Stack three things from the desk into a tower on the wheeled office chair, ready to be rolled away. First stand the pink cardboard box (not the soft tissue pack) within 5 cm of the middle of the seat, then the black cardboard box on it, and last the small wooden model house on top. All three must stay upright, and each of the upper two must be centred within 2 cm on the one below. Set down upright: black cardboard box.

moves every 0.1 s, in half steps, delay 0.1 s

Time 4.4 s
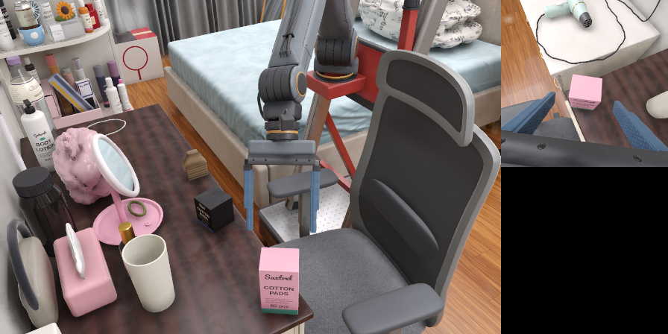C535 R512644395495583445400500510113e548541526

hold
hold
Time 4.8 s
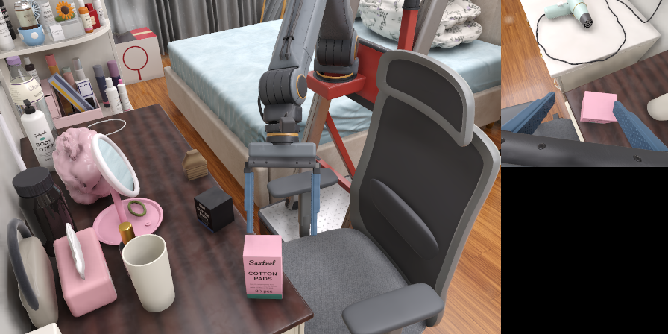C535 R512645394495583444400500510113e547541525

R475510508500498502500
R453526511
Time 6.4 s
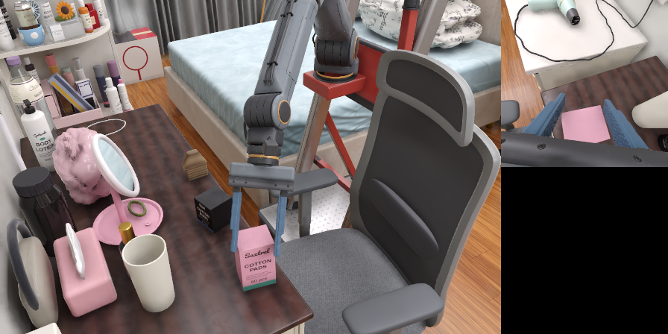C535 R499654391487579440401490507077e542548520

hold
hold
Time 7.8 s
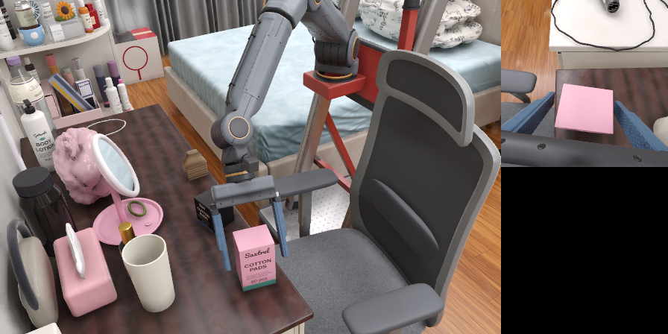C535 R499669397516581443404500473114e531556518

R500510500500500500460
R500504498
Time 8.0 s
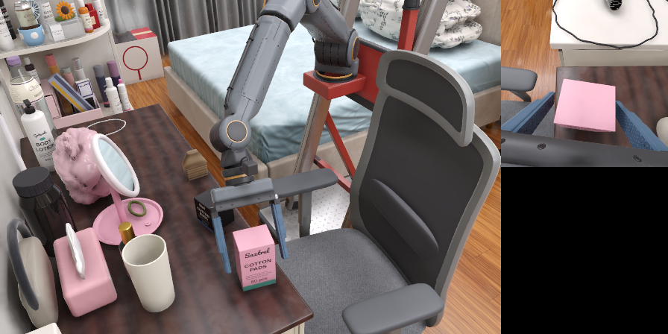C535 R500670397516581444404500472109e530557517

R500500498500500500471
R500500500
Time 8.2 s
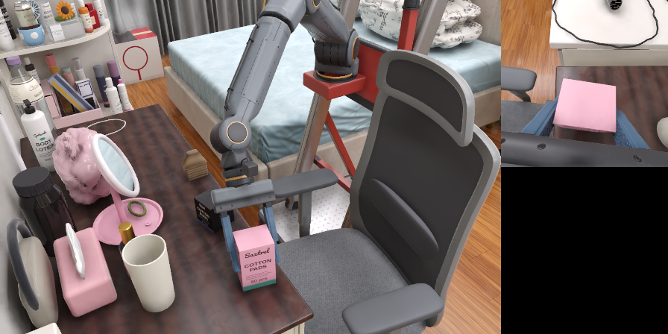C535 R500671397516581444404500472074e530557517

hold
hold
R500498500500500500494
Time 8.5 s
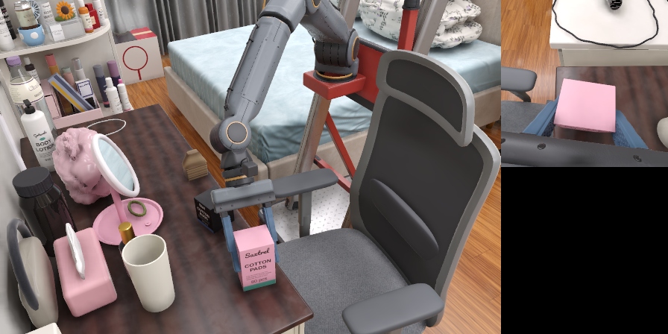C535 R499671397516581444404500472074e530557517

R500484500
R500466500
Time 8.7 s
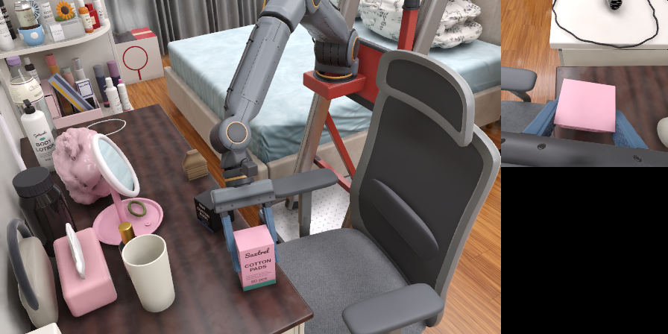C535 R500670397516581444404500472073e530557517

R500448500
R500440500
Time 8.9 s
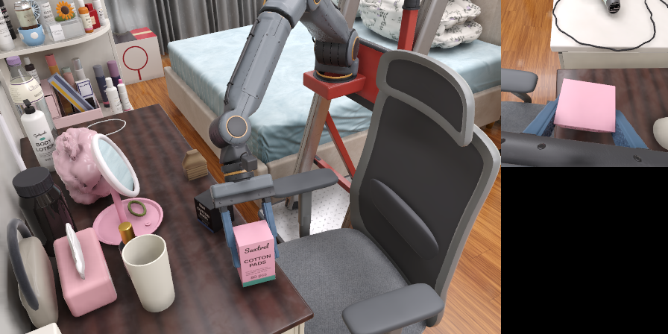C535 R499664397516581443404500472073e531555519

R502444502
R500460502
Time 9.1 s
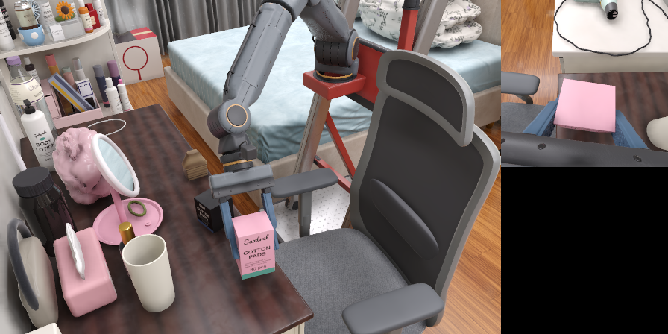C535 R499658397516581444404500472073e532552521

R500478500
hold
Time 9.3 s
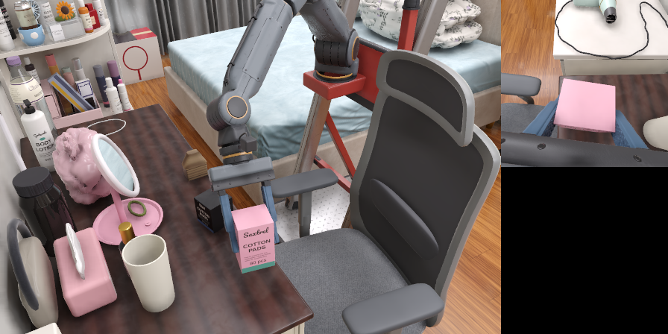C535 R499656397516581444404500472073e533551521

hold
hold
R511490513500502500500
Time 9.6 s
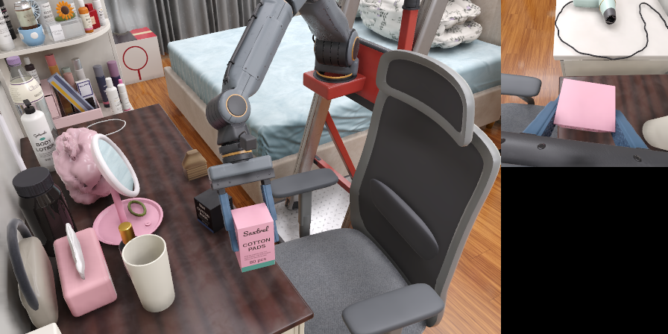C535 R499655397516581444404500472073e533551521

R526482527500504500500
R542480544502508502500
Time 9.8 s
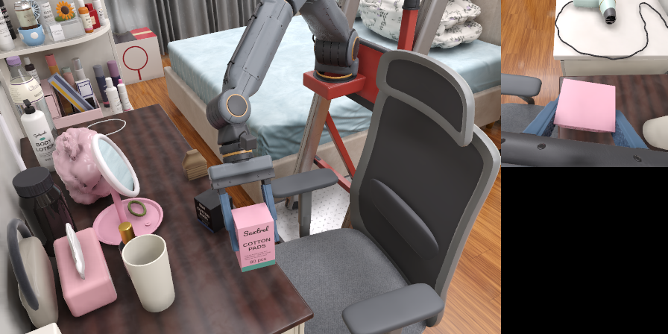C535 R500655398516581444404500473073e533550522

R553492557506512503500
R565506571508516503500
